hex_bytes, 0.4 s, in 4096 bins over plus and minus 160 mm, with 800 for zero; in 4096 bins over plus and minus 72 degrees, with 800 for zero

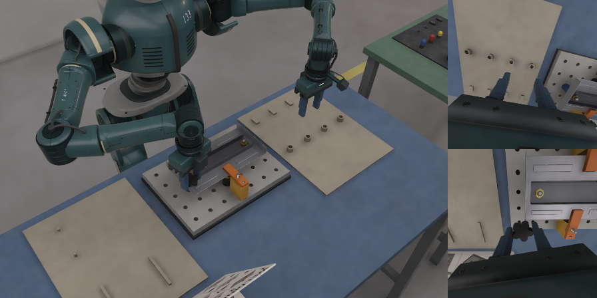R -59 964 813, 0 100 0, 63 0 78, 39. L 283 947 1088, 0 100 0, -78 0 -62, 50. Base. Camera 1971, 2 72 69, 100 -3 0

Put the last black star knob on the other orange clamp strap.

5B9C237F47FB80553CBC48008008008008008008AE800800800
